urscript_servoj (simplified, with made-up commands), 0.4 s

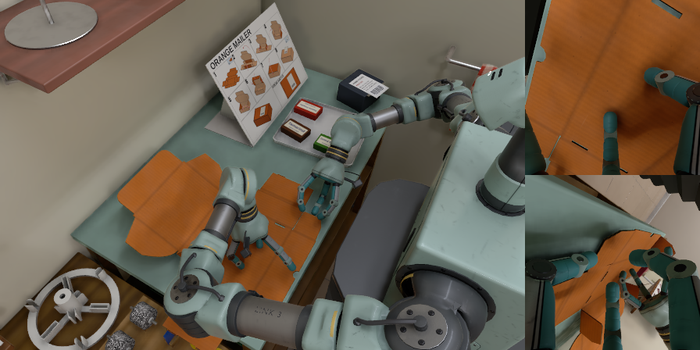R joints 25 62 -53 115 -93 56 99, 340 -160 32, -1 79 -61, -1 61 79, 42, tips 0 -28 146, 26 15 147, -26 15 147. L joints 67 14 -87 91 -139 118 97, 404 29 20, -25 8 -96, 51 86 -6, 107, tips 0 48 146, 88 -51 135, -29 -20 143. Torso joints 407. Base. Camera 137 451 933, 33 -55 -76, -86 -51 -1
right: servoj([0.4296, 1.0742, -0.9268, 2.0128, -1.6164, 0.9854, 1.7276])
right: rq_move(179)
right: set_thumb([0.000, -0.028, 0.146])
right: set_index([0.026, 0.015, 0.147])
right: set_middle([-0.026, 0.015, 0.147])
left: servoj([1.1633, 0.2423, -1.5125, 1.5922, -2.4333, 2.0606, 1.6864])
left: rq_move(63)
left: set_thumb([0.000, 0.048, 0.146])
left: set_index([0.088, -0.051, 0.135])
left: set_middle([-0.029, -0.020, 0.143])
set_torso([0.407])
set_base([0.000, 0.000, 0.0000])

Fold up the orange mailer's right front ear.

right: servoj([0.4501, 1.0505, -0.9387, 2.0367, -1.6644, 0.9850, 1.7954])
right: rq_move(175)
right: set_thumb([0.000, -0.031, 0.147])
left: servoj([1.1371, 0.2360, -1.5150, 1.5559, -2.4252, 2.0408, 1.6671])
left: rq_move(49)
left: set_thumb([0.000, 0.047, 0.147])
left: set_index([0.089, -0.051, 0.135])
left: set_middle([-0.041, -0.024, 0.146])
